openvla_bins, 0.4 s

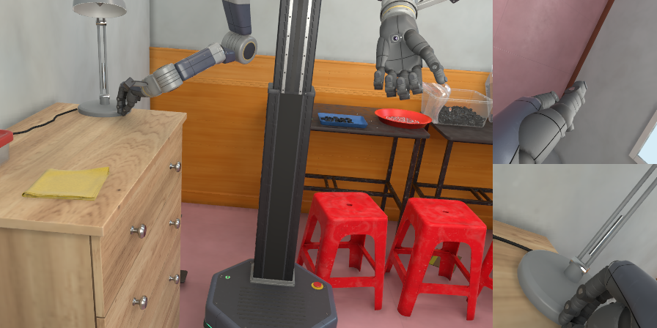R -392 -170 1474, -44 72 53, -60 -68 43, 0, tips 15 40 125, 23 48 124, 6 48 124, -10 41 61, -21 40 55. L 250 -169 738, -40 29 -87, -20 -95 -22, 0, tips 65 -96 79, 23 -80 105, 5 -84 111, -13 -78 106, -32 -69 91. Camera 1371, 6 -93 -36

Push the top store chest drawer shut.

128 128 128 128 128 128 0 128 128 128 128 128 128 128 128 128 128 128 128 128 128 128 128 128 128 128 128 128 0 128 128 128 128 128 128 128 128 128 128 128 128 128 128 128
